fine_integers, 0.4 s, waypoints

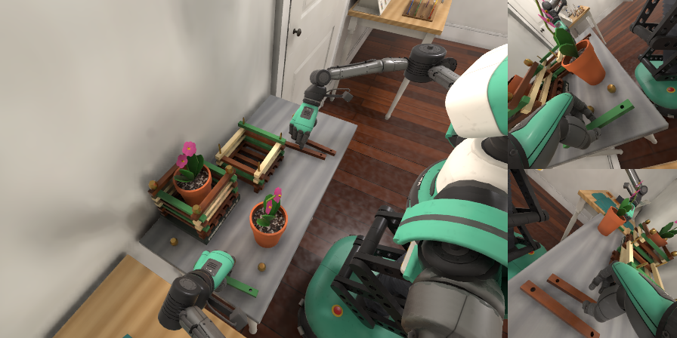R 487 -102 844, 0 0 -100, -17 98 0, 12, tips 15 28 124, 15 66 126, 6 44 74, -10 40 66, -21 39 60. L 409 414 833, -1 0 -100, -26 97 0, 2, tips 15 -35 124, 16 -61 125, 6 -44 68, -10 -40 60, -21 -41 54. Base. Camera 242 513 1514, 37 -49 -79, -80 -60 0
48743,-10176,84372,2744,-31278,-64,1228,1499,2759,12443,1539,6590,12566,644,4383,7442,-955,3976,6633,-2146,3930,5959,40903,41397,83269,4080,-31089,-66,185,1507,-3529,12404,1577,-6063,12511,648,-4366,6780,-961,-4016,5997,-2079,-4050,5417,0,0,0

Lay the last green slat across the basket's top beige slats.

48716,-10202,84381,2742,-31276,-67,1168,1506,2769,12443,1531,6566,12560,640,4393,7456,-954,3976,6644,-2133,3939,5958,40978,41292,89581,7359,-30493,59,0,1701,-5288,11764,1845,-4258,11840,653,-4369,6341,-961,-4115,5697,-2121,-4135,5114,-3,6,-3
